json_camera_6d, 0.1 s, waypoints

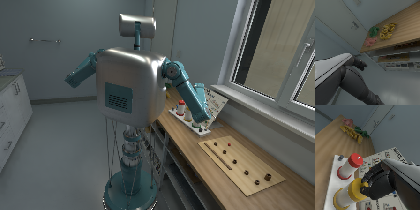R 277 -6 1366, -9 87 49, 11 -48 87, 8, tips 14 36 124, 24 58 125, 5 59 125. L -478 -250 1496, -8 90 43, -38 37 -85, 96, tips 15 12 123, 21 -106 124, 4 -106 125. Base. Camera 741, 8 -90 -43
{"right": {"position": [0.277, -0.006, 1.366], "rotation": [-0.990, -0.131, 0.058, 0.114, -0.475, 0.872], "gripper": 0.008, "thumb": [0.014, 0.036, 0.124], "index": [0.024, 0.058, 0.125], "middle": [0.005, 0.059, 0.125]}, "left": {"position": [-0.478, -0.250, 1.496], "rotation": [0.920, 0.236, -0.313, -0.383, 0.370, -0.846], "gripper": 0.096, "thumb": [0.015, 0.012, 0.123], "index": [0.021, -0.106, 0.124], "middle": [0.004, -0.106, 0.125]}, "base": [0.000, 0.000, 0.000]}

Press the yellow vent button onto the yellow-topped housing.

{"right": {"position": [0.276, 0.003, 1.370], "rotation": [-0.990, -0.123, 0.068, 0.118, -0.469, 0.875], "gripper": 0.000, "thumb": [0.017, 0.052, 0.118], "index": [0.022, 0.048, 0.122], "middle": [0.006, 0.052, 0.122]}, "left": {"position": [-0.478, -0.250, 1.497], "rotation": [0.920, 0.236, -0.314, -0.383, 0.369, -0.847], "gripper": 0.096, "thumb": [0.015, 0.012, 0.123], "index": [0.021, -0.106, 0.124], "middle": [0.004, -0.106, 0.125]}, "base": [0.000, 0.000, 0.000]}
